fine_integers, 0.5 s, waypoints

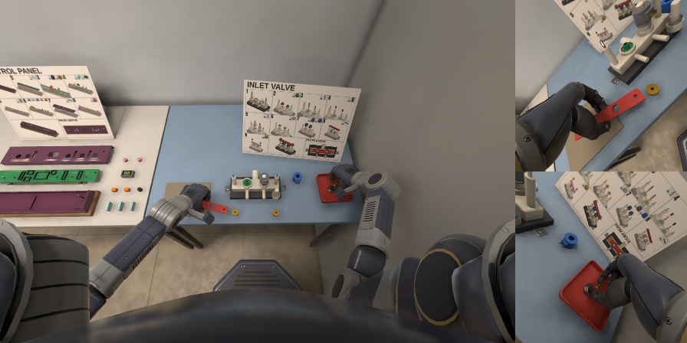R 448 -294 54, 0 0 -100, 95 31 0, 7, tips 15 30 124, 16 62 125, 6 43 74, -10 40 66, -21 39 59. L 373 197 50, 0 0 -100, -97 25 0, 22, tips 15 -26 124, 24 -63 125, 6 -63 125, -10 -43 56, -22 -42 51. Base. Head 0 62. Camera 97 0 818, 47 0 -88, 0 -100 0
44813,-29351,5439,-18492,-25342,-33,723,1522,3041,12399,1581,6191,12481,641,4337,7402,-962,4026,6578,-2119,3905,5907,37307,19654,5041,-19238,24809,12,2235,1495,-2591,12431,2361,-6338,12533,602,-6314,12458,-985,-4314,5570,-2189,-4175,5067,0,0,0,-4,10807

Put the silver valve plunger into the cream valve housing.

44806,-29319,4222,-18512,-25353,-41,846,1527,3015,12418,1568,6310,12484,636,4344,7475,-961,4050,6654,-2094,3910,5927,37305,19632,5107,-19237,24809,14,762,1715,-5096,11626,2186,-5243,12140,534,-5005,11859,-997,-4253,5596,-2153,-4177,5065,-13,20,1,-28,10796
